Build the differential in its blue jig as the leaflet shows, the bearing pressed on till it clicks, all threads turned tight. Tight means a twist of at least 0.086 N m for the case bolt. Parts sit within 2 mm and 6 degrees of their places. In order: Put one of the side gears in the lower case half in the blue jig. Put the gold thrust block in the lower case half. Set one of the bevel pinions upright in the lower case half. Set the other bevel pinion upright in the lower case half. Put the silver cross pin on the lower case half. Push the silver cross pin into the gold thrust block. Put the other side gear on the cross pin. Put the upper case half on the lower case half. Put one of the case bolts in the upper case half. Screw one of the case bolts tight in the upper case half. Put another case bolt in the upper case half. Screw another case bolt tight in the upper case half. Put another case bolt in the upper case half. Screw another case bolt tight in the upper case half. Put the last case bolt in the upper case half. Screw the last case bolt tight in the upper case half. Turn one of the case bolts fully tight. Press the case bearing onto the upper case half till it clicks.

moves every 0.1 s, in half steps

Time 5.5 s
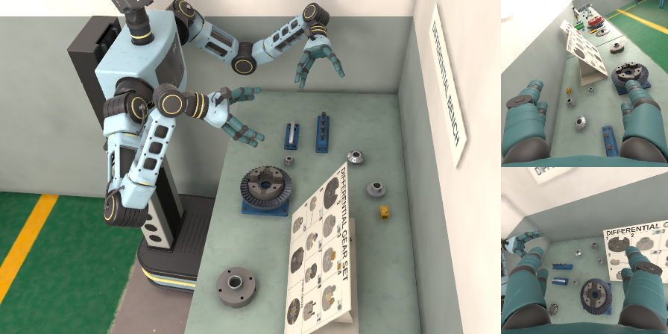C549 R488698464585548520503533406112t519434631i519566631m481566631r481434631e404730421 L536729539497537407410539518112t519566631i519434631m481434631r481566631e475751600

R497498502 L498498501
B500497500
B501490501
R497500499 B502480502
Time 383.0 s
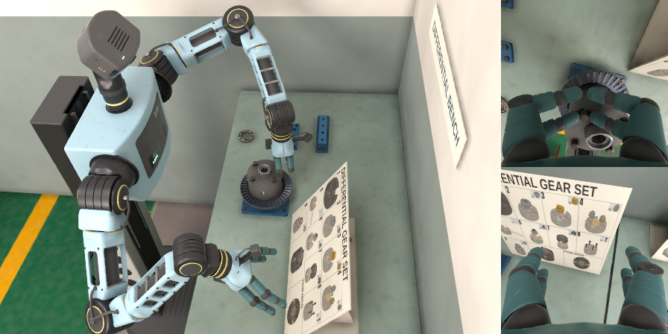C549 R494740374571570509513500401112t518434631i519565631m481565632r481434631e399753363 L504776490500600500511500401009t518513609i519488609m481485608r481516609e477690555

Lt500506500m500496500r500503500
Li500497500m500498500
hold
hold
hold
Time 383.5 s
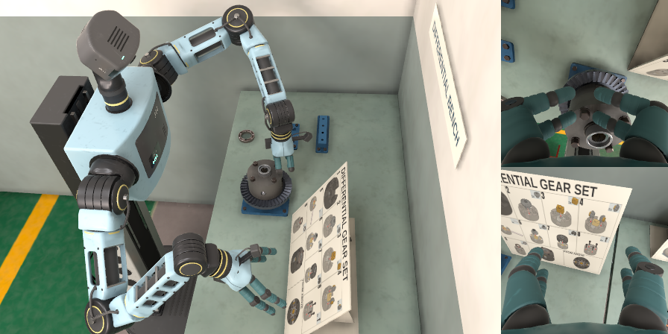C549 R494740374571570509513500401112t518434631i519565631m481565632r481434631e399753363 L504776490500600500511500401021t518519609i519482609m481482609r481519609e477690555

L498488500
L498474500
L498456500
L498446502e490474503
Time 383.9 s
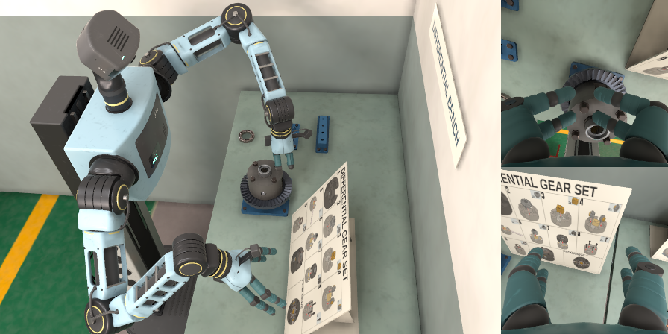C549 R494740374571570509513500401112t518434631i519565631m481565632r481434631e399753363 L504772490500600500511500401021t518519609i519482609m481482609r481519609e476689556

L498448502
L498460502
L498476502
L498488502
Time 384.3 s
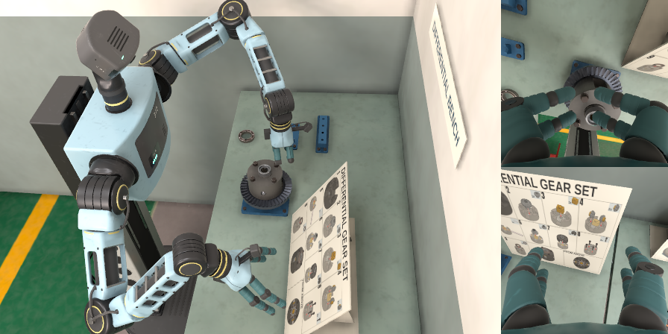C549 R493740374571570509513500401112t518434631i519565631m481565632r481434631e399753363 L504766490500600500511500401021t518519609i519482609m481482609r481519609e475685557

hold
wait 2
Lt500500501m500500501r500500501
Lt500505507i500495507m500495507r500505507
Lt500519518i500480519m500480519r500520519
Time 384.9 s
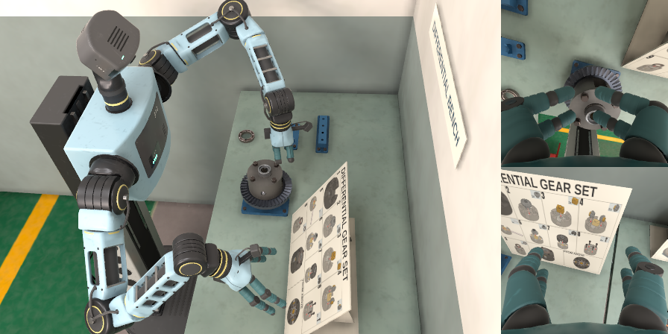C549 R494740374571570509513500401112t518434631i519565631m481565632r481434631e399753363 L504765490500600500511500401026t519521613i519479612m481479612r481521612e475685557

Lt500535521i500463522m500463522r500537522
Lt500540514i500462516m500462516r500538516
Lt500527506i500468506m500468506r500532506
Lt500514500
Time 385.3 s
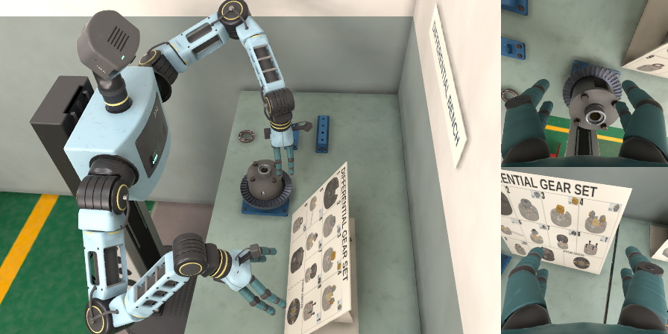C549 R494740374571570509513500401112t518434631i519565631m481565632r481434631e399753363 L504765490500600500511500401107t518562632i519439632m481439632r481561632e475685557

Lt500506499
hold
Lt500502500
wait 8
L498498502500496500500t500494500i500506500m500506500r500494500
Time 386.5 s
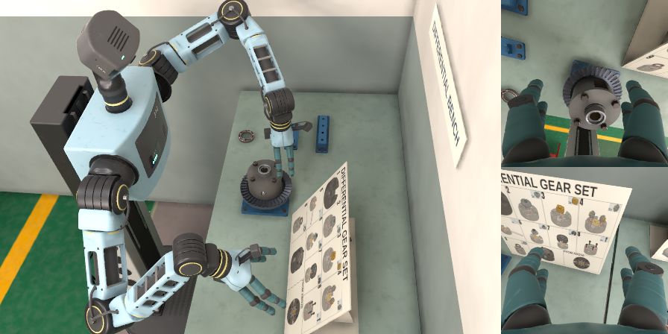C549 R494740374571570509513500401112t518434631i519565631m481565632r481434631e399753363 L504765490500600500511500401112t518566631i519434631m481434631r481566631e475685557

L498498502500492500500t500488500i500512500m500512500r500488500
L499498504500482500500t500489500m500512500
L497500504500474500500t500489500i500510500m500511500r500489500
L495500507500464500500t500489500i500510500m500511500r500489500
